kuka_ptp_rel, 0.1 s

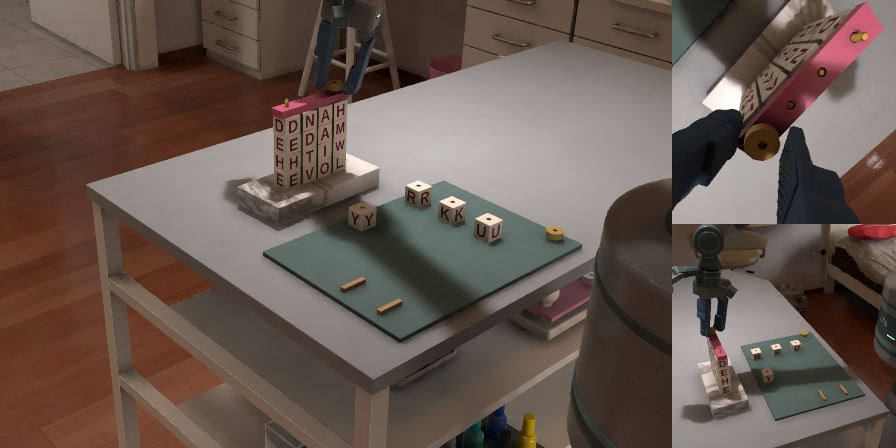R joints 1 56 69 7 47 49, 749 -2 183, 16 10 -98, 81 56 18, 33. Torso joints 220. Base. Camera -387 827 679, 70 -53 -47, -59 -81 2

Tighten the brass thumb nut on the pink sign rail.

PTP_REL {A1 0.34, A2 0.88, A3 -1.76, A4 1.26, A5 3.01, A6 -13.22}
